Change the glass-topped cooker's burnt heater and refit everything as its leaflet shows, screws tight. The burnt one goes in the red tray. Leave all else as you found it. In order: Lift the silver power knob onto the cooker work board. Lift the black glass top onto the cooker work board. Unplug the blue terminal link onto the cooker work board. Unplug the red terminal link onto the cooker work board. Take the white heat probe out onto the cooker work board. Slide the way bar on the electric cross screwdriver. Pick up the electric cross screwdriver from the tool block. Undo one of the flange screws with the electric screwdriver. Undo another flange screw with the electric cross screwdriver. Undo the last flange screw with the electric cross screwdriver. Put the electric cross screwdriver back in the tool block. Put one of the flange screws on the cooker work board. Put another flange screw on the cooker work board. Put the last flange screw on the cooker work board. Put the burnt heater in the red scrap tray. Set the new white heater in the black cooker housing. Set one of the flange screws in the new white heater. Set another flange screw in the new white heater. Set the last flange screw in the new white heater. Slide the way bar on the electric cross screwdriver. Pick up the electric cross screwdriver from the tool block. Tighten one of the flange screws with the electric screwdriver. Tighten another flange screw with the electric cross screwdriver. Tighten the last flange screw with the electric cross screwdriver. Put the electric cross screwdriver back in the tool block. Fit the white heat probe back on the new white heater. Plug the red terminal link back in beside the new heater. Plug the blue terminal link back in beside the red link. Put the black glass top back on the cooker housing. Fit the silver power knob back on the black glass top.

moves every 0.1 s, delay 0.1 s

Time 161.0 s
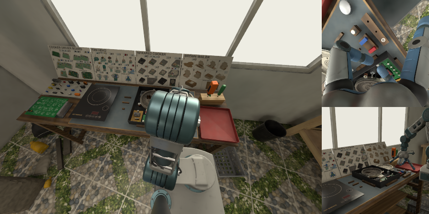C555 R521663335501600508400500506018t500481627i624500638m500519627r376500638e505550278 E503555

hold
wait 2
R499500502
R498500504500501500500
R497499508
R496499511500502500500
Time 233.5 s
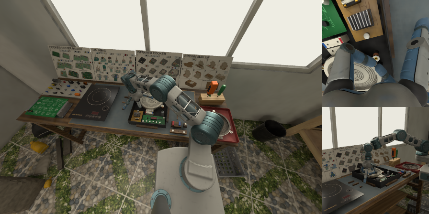C555 R455678381508600504461500592004t500489627i620500641m500512627r382500643e502589336 E503555

hold
R500501500
R500500500
hold
hold
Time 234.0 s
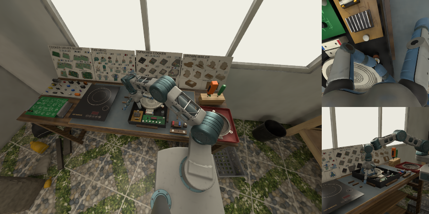C555 R455679381508600504461500592004t500489627i620500641m500512627r382500643e502589336 E503555

hold
R500501500
R500502501
R500502502
R500502502
R500502501
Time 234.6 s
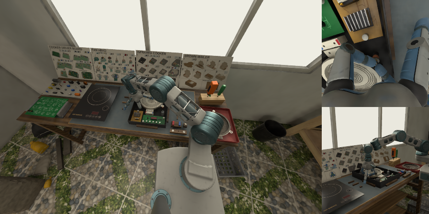C555 R455680382508600504461500592004t500489627i620500641m500512627r382500643e502590336 E503555

R500502499
R500502499
hold
hold
hold
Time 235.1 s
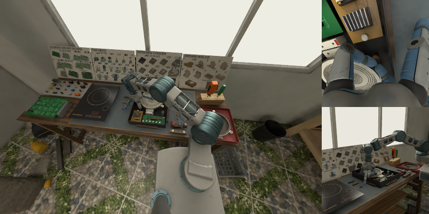C555 R455681382508600504461500592004t500489627i620500641m500512627r382500643e502590337 E503555

hold
R500501500
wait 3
Rm500499500
Rt500500499m500499500
Rt500498500m500502500
